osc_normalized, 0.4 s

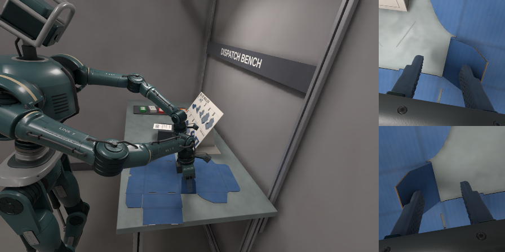R 618 -128 60, 20 -4 -98, 1 -100 4, 50. L 620 130 59, 21 3 -98, -1 -100 -3, 50. Base. Camera 442 -797 648, 19 89 -41, 98 -14 14

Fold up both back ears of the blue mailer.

[0.002, 0.156, -0.199, -0.067, 0.004, -0.002, 0.08, 0.002, -0.158, -0.207, 0.064, 0.009, 0.001, 0.08, 0.000, 0.000, 0.000]
